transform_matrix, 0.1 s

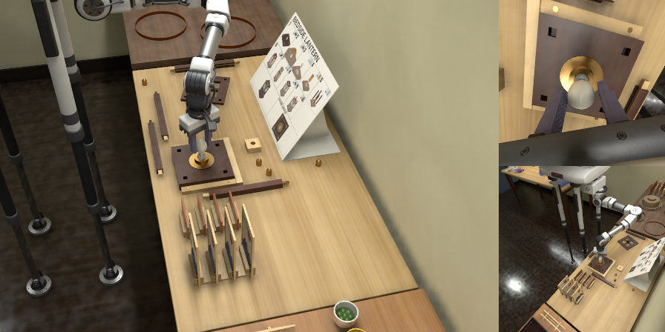R 485 -367 94, 0 -1 -100, -89 -46 0, 43. Base. Camera 298 -1649 1275, 18 69 -70, 97 -23 2
matrix: 0.455 -0.890 -0.001 0.485 -0.890 -0.455 -0.009 -0.367 0.008 0.005 -1.000 0.094; gripper: 0.043
base: 0.000 0.000 0.000

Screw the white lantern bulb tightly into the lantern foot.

matrix: 0.810 -0.587 -0.005 0.485 -0.587 -0.810 -0.009 -0.367 0.001 0.010 -1.000 0.094
